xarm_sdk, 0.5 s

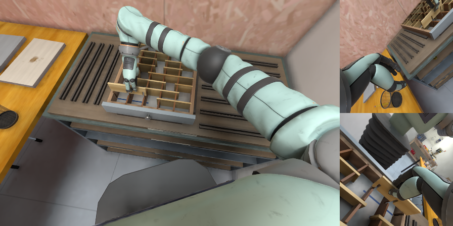R 474 2 130, -8 4 -100, -91 41 9, 1, tips 13 32 104, 19 45 106, 4 46 105. L 403 390 228, 0 -1 -100, -90 43 0, 25, tips 13 -20 104, 18 -58 105, 3 -58 105. Base. Camera 124 -17 587, 42 -15 -89, -27 -96 4
right.set_servo_cartesian([473.6, 2.5, 130.0, 175.1, 0.3, -114.1])
right.set_gripper_position(8)
right.move_thumb(13.4, 32.4, 104.0)
right.move_index(18.6, 45.3, 106.0)
right.move_middle(3.5, 46.3, 104.9)
left.set_servo_cartesian([402.9, 390.4, 228.2, -180.0, -0.3, -115.3])
left.set_gripper_position(266)
left.move_thumb(12.6, -20.1, 104.0)
left.move_index(17.9, -57.8, 104.9)
left.move_middle(3.1, -58.2, 104.9)
base.move(0.0, 0.0, 0.0)

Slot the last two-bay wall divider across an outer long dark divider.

right.set_servo_cartesian([474.0, 0.9, 119.2, 173.0, -0.9, -114.8])
right.set_gripper_position(0)
right.move_thumb(15.6, 49.7, 97.0)
right.move_index(16.4, 34.1, 101.6)
right.move_middle(3.8, 40.3, 101.9)
left.set_servo_cartesian([403.0, 390.3, 228.2, -180.0, -0.3, -115.3])
left.set_gripper_position(269)
left.move_thumb(12.6, -20.3, 104.1)
left.move_index(18.3, -57.7, 104.8)
left.move_middle(2.6, -58.2, 104.9)
base.move(0.0, -0.1, 0.0)
